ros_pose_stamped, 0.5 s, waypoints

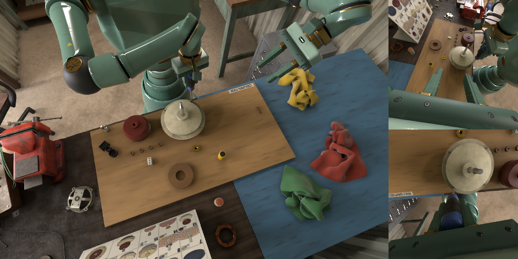R 364 54 218, 1 0 -100, 13 -99 0, 29. L 501 237 359, -1 -71 -70, -100 1 0, 45. Base. Camera 770 -78 801, -36 13 -93, 34 94 0
right_pose: {position: {x: 0.3637, y: 0.0545, z: 0.2179}, orientation: {x: 0.998, y: 0.066, z: 0.005, w: 0.001}}
right_gripper: {position: 0.0288}
left_pose: {position: {x: 0.5005, y: 0.2365, z: 0.3592}, orientation: {x: 0.649, y: -0.655, z: 0.270, w: 0.275}}
left_gripper: {position: 0.0453}
base: {forward: 0.0000, left: 0.0000, turn_left: 0.000}

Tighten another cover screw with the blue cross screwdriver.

right_pose: {position: {x: 0.3623, y: 0.0533, z: 0.2124}, orientation: {x: 0.884, y: -0.467, z: 0.004, w: 0.004}}
right_gripper: {position: 0.0189}
left_pose: {position: {x: 0.5014, y: 0.2376, z: 0.3594}, orientation: {x: 0.651, y: -0.654, z: 0.271, w: 0.273}}
base: {forward: 0.0003, left: -0.0003, turn_left: 0.001}
